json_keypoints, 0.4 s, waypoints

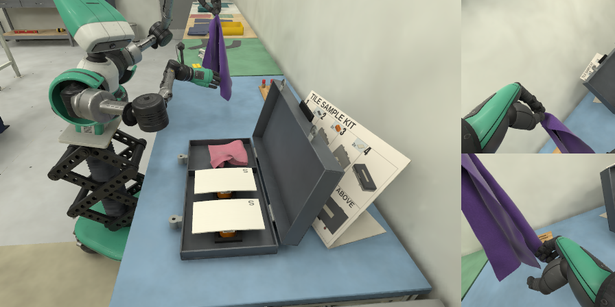R 517 110 188, 26 83 -49, 95 -30 0, 44, tips 15 17 125, 21 76 126, 4 76 125, -13 77 122, -28 79 109. L 550 135 457, 52 -25 -82, -74 35 -58, 0, tips 15 -40 124, 22 -52 126, 7 -48 125, -12 -47 122, -28 -49 109. Base. Camera 516 -1112 627, 6 81 -58, 100 -8 0
{"right": {"points": [485.9, 10.6, 247.5, 486.8, 119.8, 188.3, 548.0, 100.6, 188.5], "thumb": [15.3, 17.1, 124.5], "index": [20.8, 76.5, 125.7], "middle": [3.9, 76.1, 125.2], "ring": [-12.8, 77.5, 122.0], "little": [-28.0, 79.2, 109.4]}, "left": {"points": [487.2, 164.4, 554.9, 542.2, 138.3, 451.0, 557.0, 131.3, 462.5], "thumb": [14.6, -39.7, 124.5], "index": [21.9, -51.8, 126.1], "middle": [7.5, -48.0, 125.3], "ring": [-12.4, -46.9, 121.8], "little": [-28.0, -49.3, 109.3]}, "base": [0.0, 0.0, 0.000]}

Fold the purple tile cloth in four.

{"right": {"points": [485.0, 10.0, 247.4, 491.0, 117.7, 188.3, 542.4, 101.5, 188.5], "thumb": [15.3, 22.1, 124.5], "index": [20.8, 70.0, 125.7], "middle": [3.9, 70.7, 125.2], "ring": [-12.8, 71.0, 122.0], "little": [-27.5, 74.9, 109.4]}, "left": {"points": [487.0, 163.7, 554.3, 542.1, 137.6, 450.4, 556.8, 130.6, 461.9], "thumb": [19.8, -74.6, 106.1], "index": [18.7, -28.5, 115.1], "middle": [4.8, -38.8, 119.7], "ring": [-12.4, -47.5, 121.8], "little": [-27.9, -50.1, 109.3]}, "base": [0.1, 0.3, 0.000]}
